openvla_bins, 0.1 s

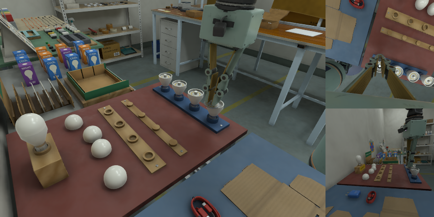R 154 -39 589, -5 83 56, -74 -41 53, 10. Base. Camera 436, 0 -82 -57

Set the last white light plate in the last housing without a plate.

133 127 136 129 128 127 12 128 128 128
